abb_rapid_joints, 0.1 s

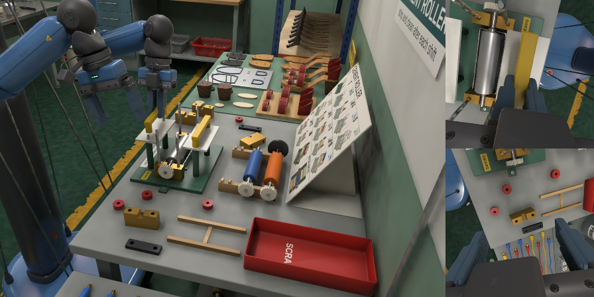R joints -20 -13 140 -6 -110 -73, 362 -140 1082, 29 -1 -96, 96 -1 29, 92. L joints -20 -7 119 14 -106 -64, 361 55 1000, 0 -25 -97, -100 -2 0, 17. Torso joints 834. Base. Camera 745 -787 1467, -18 82 -54, 97 24 3
T_ROB_R: MoveAbsJ [-19.7,-13.4,139.8,-6.4,-110.2,-72.9], vmax, fine, tool0;
T_ROB_R: g_MoveTo 92.0;
T_ROB_L: MoveAbsJ [-20.3,-7.4,119.1,14.2,-105.7,-64.3], vmax, fine, tool0;
T_ROB_L: g_MoveTo 16.7;
Set_torso [834.4];
Set_base [0.0,0.0,0.0];

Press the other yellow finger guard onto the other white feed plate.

T_ROB_L: MoveAbsJ [-20.2,-7.7,119.0,14.8,-105.3,-65.2], vmax, fine, tool0;
T_ROB_L: g_MoveTo 6.7;
Set_base [0.1,0.0,0.0];
